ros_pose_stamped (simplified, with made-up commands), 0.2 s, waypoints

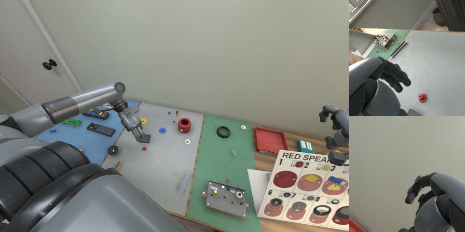R 591 -180 1164, 49 0 -87, 82 34 46, 26, tips 17 17 108, 27 75 109, 6 44 74, -13 40 67. L 339 448 927, 2 0 -100, 7 100 0, 63, tips 17 -7 123, 27 -87 125, 6 -87 124, -13 -40 67. Base. Camera 115 45 1516, 55 38 -74, 57 -82 0
right_pose: {position: {x: 0.5913, y: -0.1800, z: 1.1639}, orientation: {x: 0.553, y: 0.793, z: 0.147, w: 0.207}}
right_gripper: {position: 0.0257}
right_thumb: {thumb_x: 0.0169, thumb_y: 0.0170, thumb_z: 0.1077}
right_index: {index_x: 0.0265, index_y: 0.0748, index_z: 0.1088}
right_middle: {middle_x: 0.0056, middle_y: 0.0436, middle_z: 0.0745}
right_ring: {ring_x: -0.0131, ring_y: 0.0404, ring_z: 0.0667}
left_pose: {position: {x: 0.3386, y: 0.4477, z: 0.9270}, orientation: {x: 0.036, y: 0.999, z: 0.000, w: 0.009}}
left_gripper: {position: 0.0634}
left_thumb: {thumb_x: 0.0169, thumb_y: -0.0067, thumb_z: 0.1232}
left_index: {index_x: 0.0272, index_y: -0.0865, index_z: 0.1246}
left_middle: {middle_x: 0.0056, middle_y: -0.0867, middle_z: 0.1244}
left_ring: {ring_x: -0.0131, ring_y: -0.0400, ring_z: 0.0671}
base: {forward: 0.0000, left: 0.0000, turn_left: 0.000}

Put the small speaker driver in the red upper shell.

right_pose: {position: {x: 0.5913, y: -0.1802, z: 1.1640}, orientation: {x: 0.554, y: 0.793, z: 0.147, w: 0.208}}
right_gripper: {position: 0.0264}
right_thumb: {thumb_x: 0.0169, thumb_y: 0.0169, thumb_z: 0.1077}
right_index: {index_x: 0.0262, index_y: 0.0749, index_z: 0.1087}
right_middle: {middle_x: 0.0056, middle_y: 0.0436, middle_z: 0.0746}
right_ring: {ring_x: -0.0133, ring_y: 0.0404, ring_z: 0.0660}
left_pose: {position: {x: 0.2874, y: 0.4803, z: 0.9239}, orientation: {x: 0.136, y: 0.991, z: -0.003, w: -0.001}}
left_gripper: {position: 0.0638}
left_thumb: {thumb_x: 0.0170, thumb_y: -0.0066, thumb_z: 0.1232}
left_index: {index_x: 0.0273, index_y: -0.0863, index_z: 0.1246}
left_middle: {middle_x: 0.0056, middle_y: -0.0869, middle_z: 0.1244}
left_ring: {ring_x: -0.0131, ring_y: -0.0400, ring_z: 0.0674}
